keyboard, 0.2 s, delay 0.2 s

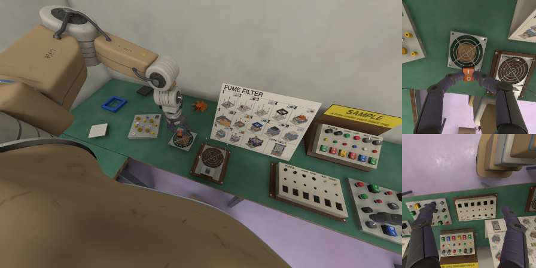R 441 334 -19, 0 100 0, -88 0 47, 126, tips 0 -74 146, 0 74 147. L -98 506 365, 2 99 13, 98 0 -18, 14, tips 0 15 145, 0 -16 146. Base. Head 28 55. Camera 646, 0 82 57, 100 0 0

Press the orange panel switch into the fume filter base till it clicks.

L> d35 r2 s40 e3 x14
